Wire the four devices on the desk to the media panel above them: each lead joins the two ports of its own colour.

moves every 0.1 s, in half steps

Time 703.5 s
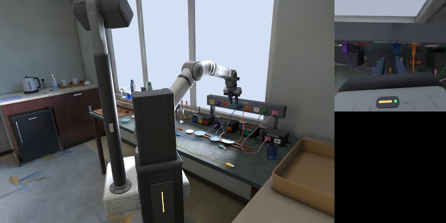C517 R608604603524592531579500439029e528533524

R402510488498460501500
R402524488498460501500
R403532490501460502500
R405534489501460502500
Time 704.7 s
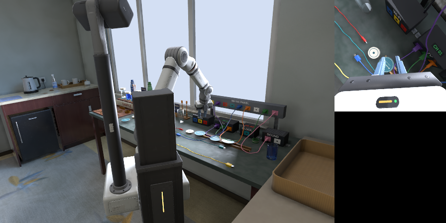C517 R549624596493592537598500519029e507514517

R405534489498460501500
R405534489500460500500
R405536489500460500500
R405536489498460501500
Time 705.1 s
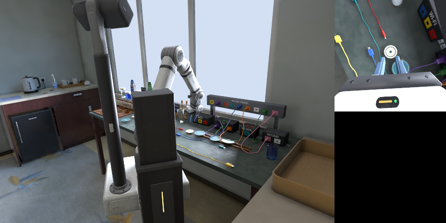C517 R530631594483593534589500545029e502513518

R406534487498460501500
R414534488500464500500
R429534490500468500500
R444532493500476500500
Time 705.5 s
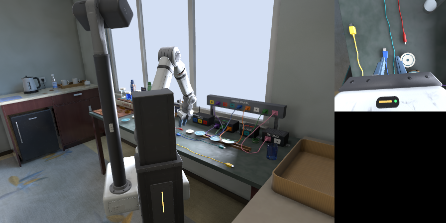C517 R514638592476593528576500565029e498513522

R459530494498482501500
R478518497500490500500
hold
R500500500
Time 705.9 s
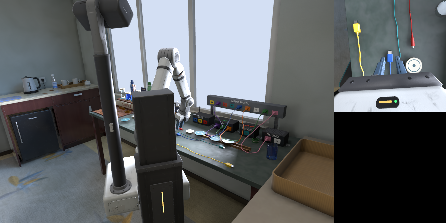C517 R509641592474593527571500570029e497515524

hold
hold
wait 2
R497520500500508500500
R496540498500514500500
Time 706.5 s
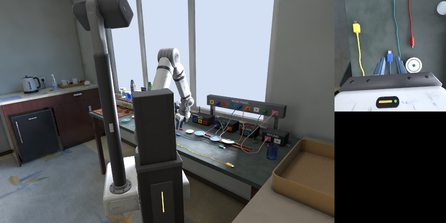C517 R509642592475593527573500569029e497515525

R496552498498514501500
R497546500500508500500
R499538498500504500500
R500528500
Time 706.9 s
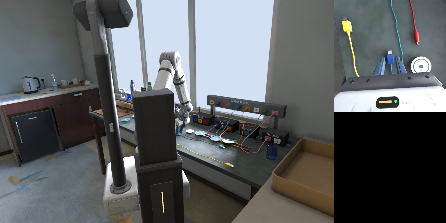C517 R509652592476593529577500564029e499519530

R500516500
hold
hold
R502498499500500500481
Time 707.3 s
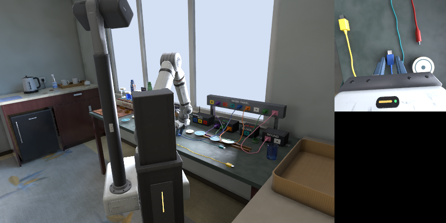C517 R509654592476593529577500564029e500521531

hold
hold
hold
hold
